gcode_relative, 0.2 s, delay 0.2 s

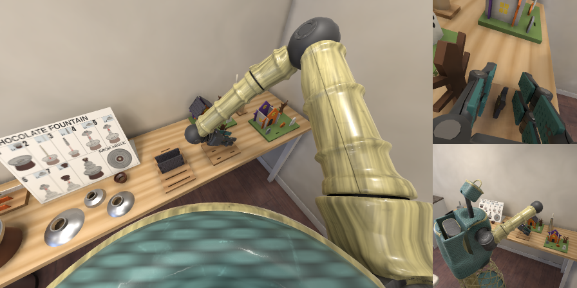R 668 -79 65, 39 -71 -59, -88 -47 0, 36. Base. Head -1 51. Camera 126 -2 695, 62 -1 -78, -2 -100 0

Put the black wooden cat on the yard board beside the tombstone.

G91 G1 X0.5 Y0.0 Z-0.5 A0.0 B0.0 C0.0 S0.0
